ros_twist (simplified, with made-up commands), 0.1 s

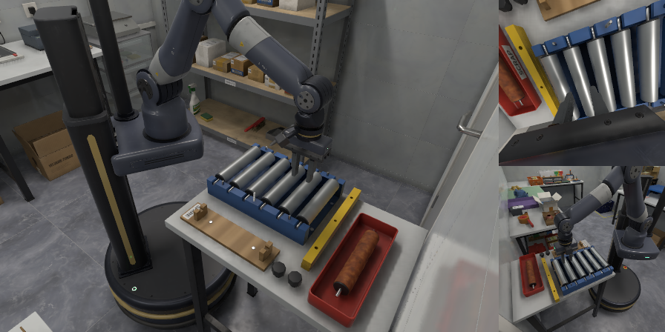R 334 -440 902, 0 0 -100, -51 86 -1, 32. Base. Camera -48 -989 1430, 31 73 -61, 93 -38 1

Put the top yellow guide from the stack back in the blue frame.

twist: {linear: {x: 0.111, y: -0.228, z: -0.025}, angular: {x: 0.00, y: 0.00, z: 0.00}}
gripper: {position: 0.032}
cmd_vel: {linear: {x: 0.000, y: 0.000}, angular: {z: 0.00}}
